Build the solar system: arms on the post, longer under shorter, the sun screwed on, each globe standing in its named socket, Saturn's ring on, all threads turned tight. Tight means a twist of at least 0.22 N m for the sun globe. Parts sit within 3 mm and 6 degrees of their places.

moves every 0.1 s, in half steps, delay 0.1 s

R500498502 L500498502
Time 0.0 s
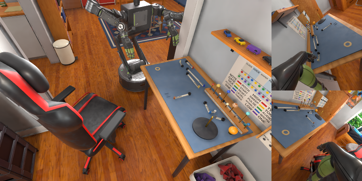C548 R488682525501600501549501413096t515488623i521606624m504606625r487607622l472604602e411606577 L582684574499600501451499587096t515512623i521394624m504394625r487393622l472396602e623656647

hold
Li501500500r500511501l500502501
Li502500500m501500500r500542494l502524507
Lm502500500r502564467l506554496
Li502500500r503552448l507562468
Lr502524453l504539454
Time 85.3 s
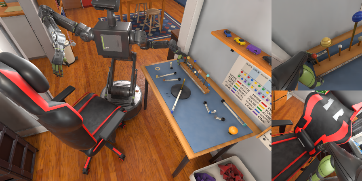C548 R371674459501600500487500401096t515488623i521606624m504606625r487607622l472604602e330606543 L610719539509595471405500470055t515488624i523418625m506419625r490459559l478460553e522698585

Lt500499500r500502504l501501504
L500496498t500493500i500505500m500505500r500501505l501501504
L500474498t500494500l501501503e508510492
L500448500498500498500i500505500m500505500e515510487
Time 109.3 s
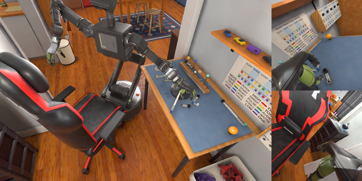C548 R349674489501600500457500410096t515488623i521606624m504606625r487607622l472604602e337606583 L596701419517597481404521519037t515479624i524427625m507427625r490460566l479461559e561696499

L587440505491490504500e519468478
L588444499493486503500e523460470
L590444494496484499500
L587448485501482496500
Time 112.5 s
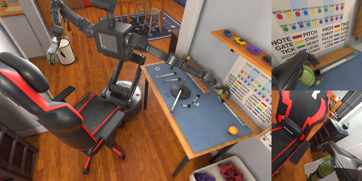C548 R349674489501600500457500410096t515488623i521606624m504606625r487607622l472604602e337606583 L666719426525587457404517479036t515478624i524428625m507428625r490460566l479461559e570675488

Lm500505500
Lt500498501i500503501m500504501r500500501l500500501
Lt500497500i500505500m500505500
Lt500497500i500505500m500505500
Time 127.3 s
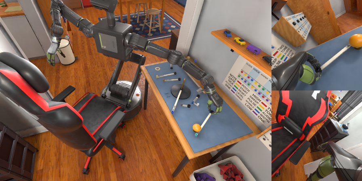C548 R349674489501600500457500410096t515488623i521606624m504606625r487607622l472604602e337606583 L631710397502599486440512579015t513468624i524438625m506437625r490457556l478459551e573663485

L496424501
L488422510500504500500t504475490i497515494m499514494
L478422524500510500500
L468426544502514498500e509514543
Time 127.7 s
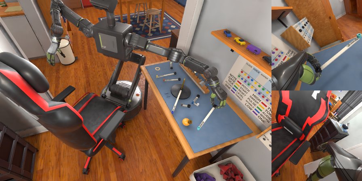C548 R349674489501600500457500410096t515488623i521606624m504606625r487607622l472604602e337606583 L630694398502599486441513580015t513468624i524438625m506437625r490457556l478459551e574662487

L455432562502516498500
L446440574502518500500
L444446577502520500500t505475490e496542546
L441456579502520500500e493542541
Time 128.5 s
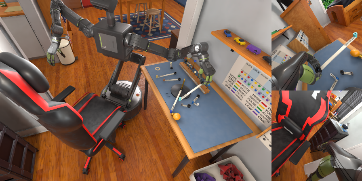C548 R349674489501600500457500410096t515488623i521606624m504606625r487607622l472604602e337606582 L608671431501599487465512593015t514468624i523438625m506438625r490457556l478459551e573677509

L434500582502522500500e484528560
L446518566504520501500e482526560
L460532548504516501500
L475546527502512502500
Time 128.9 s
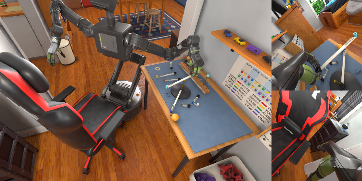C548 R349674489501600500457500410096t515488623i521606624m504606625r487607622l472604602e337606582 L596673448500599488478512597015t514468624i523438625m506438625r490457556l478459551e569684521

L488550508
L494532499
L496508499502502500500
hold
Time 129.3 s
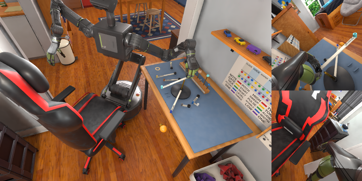C548 R349674489501600500457500410096t515488623i521606624m504606625r487607622l472604602e337606582 L594681450499599489482511598015t514468624i523438625m506438625r490457556l478459551e566688524

hold
hold
hold
L498500498
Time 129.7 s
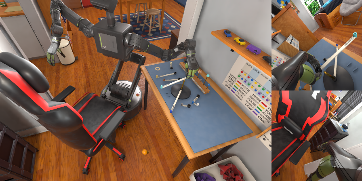C548 R349674489501600500457500410096t515488623i521606624m504606625r487607622l472604602e337606582 L594681450498599489483510598015t514468624i523438625m506438625r490457556l478459551e566688524

L500500498
Lt505474490m500512495
hold
hold
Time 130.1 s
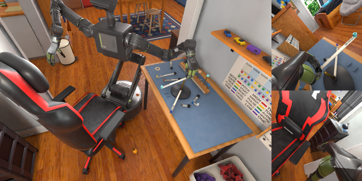C548 R349674489501600500457500410096t515488623i521606624m504606625r487607622l472604602e337606582 L594681450498599489483510598015t515468624i523438625m506438625r490457556l478459551e566688524

hold
hold
hold
hold
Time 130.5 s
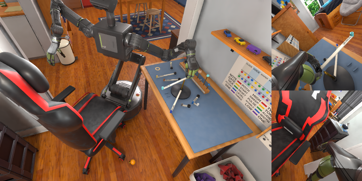C548 R349674489501600500457500410096t515488623i521606624m504606625r487607622l472604602e337606582 L594681450498599489483510598015t516468624i523438625m506439625r490457556l478459551e566688524

hold
hold
hold
hold
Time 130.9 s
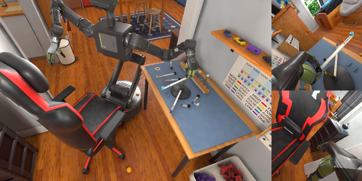C548 R349674489501600500457500410096t515488623i521606624m504606625r487607622l472604602e337606582 L594681450498599489483510598015t516468624i523438625m506439625r490457556l478459551e566688524

hold
hold
Lt502474490
hold
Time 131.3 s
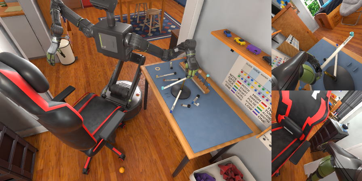C548 R349674489501600500457500410096t515488623i521606624m504606625r487607622l472604602e337606582 L594681450498599489483510598015t516468624i523438625m506439625r490457556l478459551e566688524

hold
hold
hold
hold
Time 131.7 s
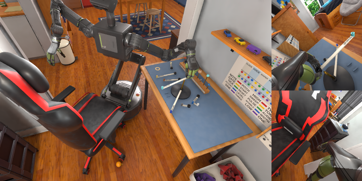C548 R349674489501600500457500410096t515488623i521606624m504606625r487607622l472604602e337606582 L594681450498599489483510598015t516468624i523438625m506439625r490457556l478459551e566688524

hold
L494500501500500502500
L491502502499500506500
L491504502498500508500
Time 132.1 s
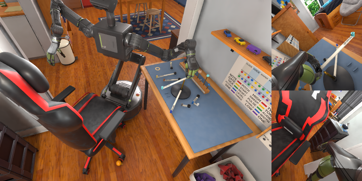C548 R349674489501600500457500410096t515488623i521606624m504606625r487607622l472604602e337606582 L593681450497599489483510598015t516468624i523438625m506439625r490457556l478459551e566688524

L491504502498500508500
L489504502498500508500
L489504502498500508500
L493504503499500506500
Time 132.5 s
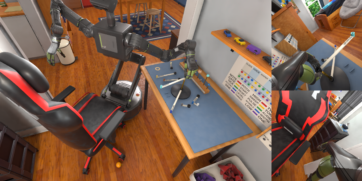C548 R349674489501600500457500410096t515488623i521606624m504606625r487607622l472604602e337606582 L591682451491599488482511598015t516468624i523438625m506439625r490457556l478459551e564690524

L496506501
L496508499500500502500
L496508499
L498504500
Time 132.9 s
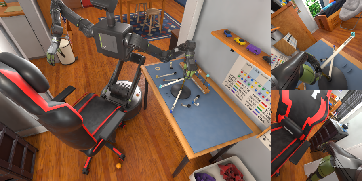C548 R349674489501600500457500410096t515488623i521606624m504606625r487607622l472604602e337606582 L591684451489599487482511598015t516468624i523438625m506439625r490457556l478459551e563691525

hold
hold
L498510498
L498522498
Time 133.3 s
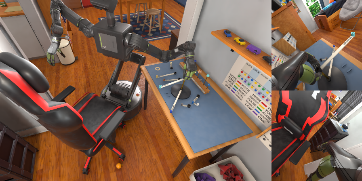C548 R349674489501600500457500410096t515488623i521606624m504606625r487607622l472604602e337606582 L591685452489598487482511598015t516468624i523438625m506439625r490457556l478459551e563692525

L500532500501500506500
L500538500499502512500
L502546498496502518500
L502554500495502521500
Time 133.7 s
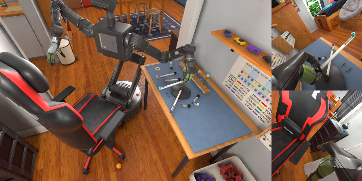C548 R349674489501600500457500410096t515488623i521606624m504606625r487607622l472604602e337606582 L591693451482598487482510598015t515468624i523438625m506439625r490457556l478459551e560696526

L502556500496502518500
L500554500
L498550500500500502500
L498542500
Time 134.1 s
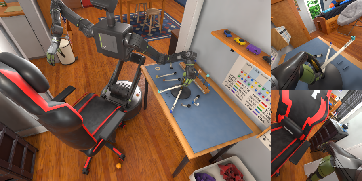C548 R349674489501600500457500410096t515488623i521606624m504606625r487607622l472604602e337606582 L591705451472595485482511598015t515468624i523438625m506438625r490457556l478459551e555701526

L498532500
L498522500
L498510500
hold
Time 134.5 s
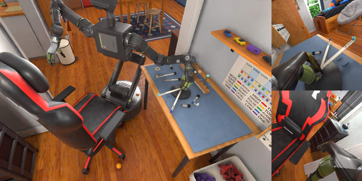C548 R349674489501600500457500410096t515488623i521606624m504606625r487607622l472604602e337606582 L591711451472595484482511598015t515468624i523438625m506438625r490457556l478459551e554702527

hold
Lt502480493i499511496m500509496
L498500500t500493498i500504499m500503499
L498498500t500501500i500499500m500499500
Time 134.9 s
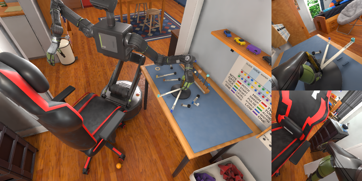C548 R349674489501600500457500410096t515488623i521606624m504606625r487607622l472604602e337606582 L591711452472595484482511598016t515468624i524438625m506438625r490457556l478459551e554702527

L500494498t500503500i499497500m500497500
L502476498t500505500i499495500m500495500
L508456500t500508500i499492500m500492500r500502503l500501502
L524450503i500494500l500502505
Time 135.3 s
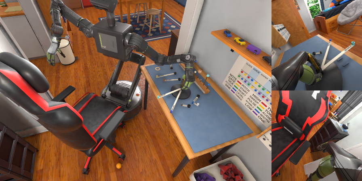C548 R349674489501600500457500410096t515488623i521606624m504606625r487607622l472604602e337606582 L592707452472595484481511598026t515474624i523432626m506433625r490457556l478459552e556700526

L538456506t500504500r500502507l500501504
L538460506m500499500r500500504
L526460504r500500503l501500502
L511442498r500500502
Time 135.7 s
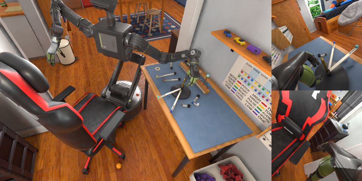C548 R349674489501600500457500410096t515488623i521606624m504606625r487607622l472604602e337606582 L600698453472595484482511598034t515478624i523429625m506429625r490459562l478460556e562693524

L494424492504500499500r500500502l500500502
L479422483506502499500r500500502l500500502
L467434474508502502500r500500502
L453454461512504503500
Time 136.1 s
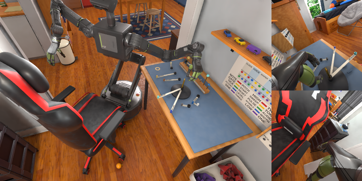C548 R349674489501600500457500410096t515488623i521606624m504606625r487607622l472604602e337606582 L596682450472595488482507598034t515478624i523429625m506429625r490459565l478460558e568685520

L442478450516504502500r500501501l501500501
L433500444518504502500
L429516441518506502500l500501501
L430528439518506502500
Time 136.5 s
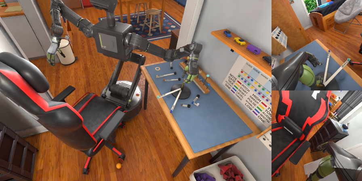C548 R349674489501600500457500410096t515488623i521606624m504606625r487607622l472604602e337606582 L582682439470595502486493599034t515478624i523429625m506429625r490460566l479461559e571681513

L430534439518506502500
L429538441518506502500
L431538443518504500500
L433540444518504500500l501500500e510472465
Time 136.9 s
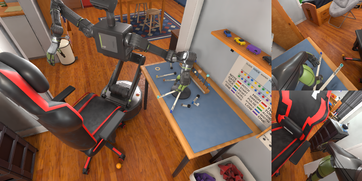C548 R349674489501600500457500410096t515488623i521606624m504606625r487607622l472604602e337606582 L567690427470594518490478597034t515478624i523429625m506429625r490460566l478461560e572678505

L433540444516504502500
L443536452514504501500
L453528461510504500500
L474514478
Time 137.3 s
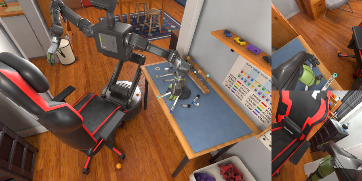C548 R349674489501600500457500410096t515488623i521606624m504606625r487607622l472604602e337606583 L554698417471591530494467594034t515478624i523429625m506429625r490460566l479461560e573672496

L491502494502500500500
L498498500
hold
hold
R498494500 L498492500
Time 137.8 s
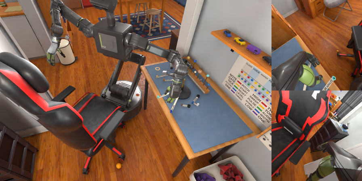C548 R349674489501600500457500410096t515488623i521606624m504606625r487607622l472604602e337606583 L553699416470590531494466594034t515478624i523429625m506429625r490460566l479461560e573671495

R498484500e500486500 L498482500e500484502
R498474500e498472498 L498472500e500470502
R498464500e498462498 L498462500e500462502
R498458500e500458500 L498456500e500460500
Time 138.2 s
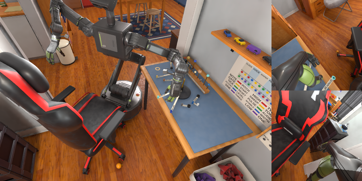C548 R349669489501600500457500410096t515488623i521606624m504606625r487607622l472604602e337601583 L553694416470591530494466594034t515478624i523429625m506429625r490460566l479461560e573666495

R496448499e503454503 L498446500e500456498
R496450499e503456503 L498448500e500456498
R498456500e500460500 L498454500e500458500
R498460500e498460500 L498458500e500458502
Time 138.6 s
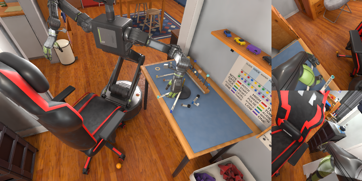C548 R349658489501600500457500410096t515488623i521606624m504606625r487607622l472604602e337591583 L553684416470591530494467594034t515478624i523429625m506429625r490460566l479461560e573656495

R498460500e500458498 L498458500e500458502
R498460500e500458500 L498458500e500460502
R498458500e500458500 L498456500e500460500
R498456500e500458500 L500456500e500458500
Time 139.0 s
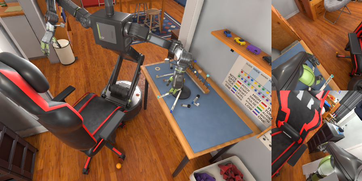C548 R349649489501600500457500410096t515488623i521606624m504606625r487607622l472604602e337582583 L553674416470591530494466594034t515478624i523429625m506429625r490460566l479461560e573647495

R498458500e500458500 L500456500e500458502
R498458500e500458500 L498456500e500458502
R498460500e500458500 L498458500e500458502
R498458500e500458500 L498456500e500458502
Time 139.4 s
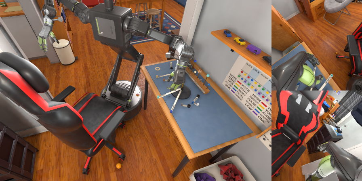C548 R349640489501600500457500410096t515488623i521606624m504606625r487607622l472604602e337572583 L553665416470591530494466594034t515478624i523429625m506429625r490460566l479461560e573637495

R498458502e500458500 L498456500e500460502
R500458502e500458500 L498456500e500458502
R500458500e500458500 L498456502e500458502
R498460500e500460500 L498458502e500460502
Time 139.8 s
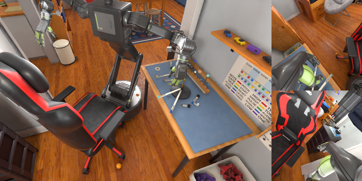C548 R349630489501600500457500410096t515488623i521606624m504606625r487607622l472604602e337563583 L553656416470591530494466594034t515478624i523429625m506429625r490460566l479461560e573628495

R498466502e498462498 L498466502e499462504
R498476502e497468497 L498476500e499466506
R498488500e497482497 L498484500e499480504
hold
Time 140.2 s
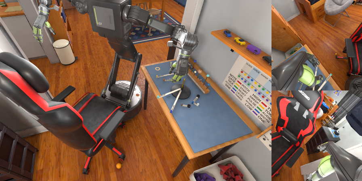C548 R349624489501600500457500410096t515488623i521606624m504606625r487607622l472604602e337556582 L553649416470591530494466594034t515478624i523429625m506429625r490460566l479461560e573621495

hold
L500496502
hold
hold
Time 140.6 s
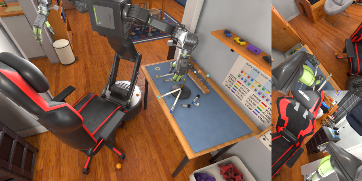C548 R349624489501600500457500410096t515488623i521606624m504606625r487607622l472604602e337556582 L553649416470590531494466594034t515478624i523429625m506429625r490460566l479461560e573621495

R498498502 L505514507497488497500t500498500i500501500
L511530517493476494500t501490498i500506499m500505499r500500499l500500498
L514538528493468494500t500498500i500502500m500501500r500499500l500499500
L513538534492466492500t501489498i500506499m500506499r500499498l500499499
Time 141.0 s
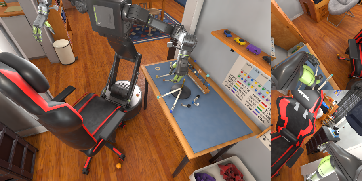C548 R348624489501600500457500410096t515488623i521606624m504606625r487607622l472604602e337557583 L555654418469592524482470594027t515473623i523432625m506431625r490460565l479461559e573626502

L514538536492466490500t500502502i500500501m500501501r500500501l500500501
L514538538492466488500t500494499i500504499m500504499r500500499l500500499
L512542538493466486500t499504501i500499500m500499500r500500501l500501501
L512548538493466486500t500503500i500499500m500499500r500500501
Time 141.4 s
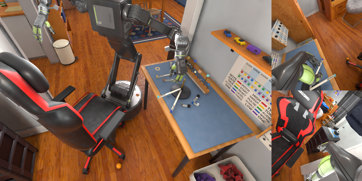C548 R349624489501600500457500410096t515488623i521606624m504606625r487607622l472604602e337557583 L559663426473596510455478587020t515469624i523435625m506434624r490460565l479461559e569634516

L511552535493466486500e479522555
L509554535495466487500
L506556536495468485500
L506560538497468485500
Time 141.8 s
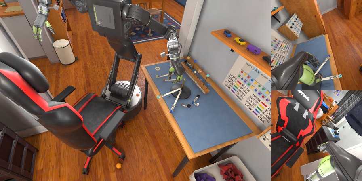C548 R348624489501600500457500410096t515488623i521606624m504606625r487607622l472604602e337556583 L562675433482598499433488573026t515473624i524433625m506433625r490460566l479461560e564640527

L501560541497468485500
L498558547499466485500
L494556554499466485500
L488552561502466484500e457528537
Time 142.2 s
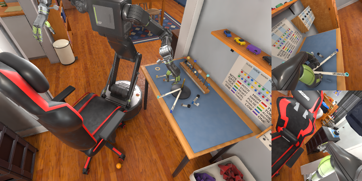C548 R348624489501600500457500410096t515488623i521606624m504606625r487607622l472604602e337556583 L562688443494600494415498553026t515473624i524433625m506433625r490460566l479461560e555648536

L483548568502466484500e454526539
L479544573501466486500e447526543
L476540581501466486500e440522548
L471536584504468484500e442514546
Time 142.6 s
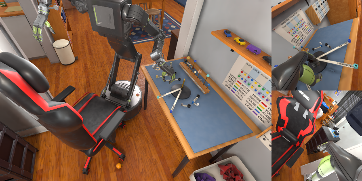C548 R348624489501600500457500410096t515488623i521606624m504606625r487607622l472604602e337557583 L559699459507600494405508530026t515473624i524433625m506433625r490460566l479461560e543653546

L466538589504466484500e465498539
L463538590502466484500e487486532
L461538590502468484500e473496531
L458536585502470484500e445508533
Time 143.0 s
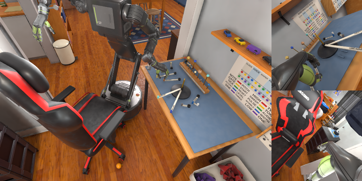C548 R348624489501600500457500410096t515488623i521606624m504606625r487607622l472604602e337557583 L552707479520598499402520505026t515473624i524433625m506433625r490460566l479461560e536652554

L459534573502472484500e441512526
L467528554501478486500
L482516527
L494506507
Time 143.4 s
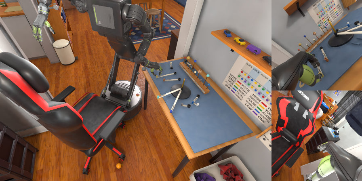C548 R348624489501600500457500410096t515488623i521606624m504606625r487607622l472604602e337556583 L544714494531595504406531487026t515473624i524433625m506433625r490460566l479461560e526654559

hold
hold
hold
hold
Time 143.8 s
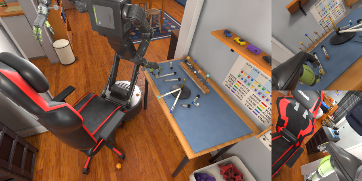C548 R348624489501600500457500410096t515488623i521606624m504606625r487607622l472604602e337556583 L544714494531595504406531487026t515473624i524433625m506433625r490460566l479461560e526654559

L502500498
L505500497500498500500
hold
L500500498500500500500
hold
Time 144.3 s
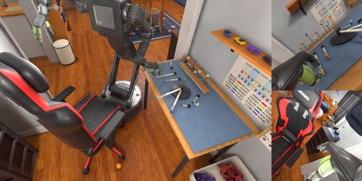C548 R348624489501600500457500410096t515488623i521606624m504606625r487607622l472604602e337556583 L545714494531595504406531487026t515473624i524433625m506433625r490460566l479461560e526654559

hold
L502502498
L502506498
L502508498
